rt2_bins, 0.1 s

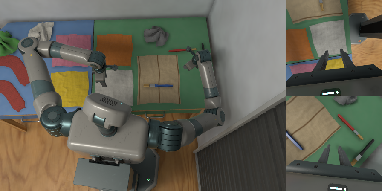R 641 -355 885, 25 18 -95, 73 -68 6, 34. L 410 137 1013, 0 0 -100, -99 -13 0, 50. Base. Camera -131 -153 2357, 34 4 -94, 13 -99 1

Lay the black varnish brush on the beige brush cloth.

0 136 119 128 127 127 115 188 128 128 128 128 128 128 155 128 128 128
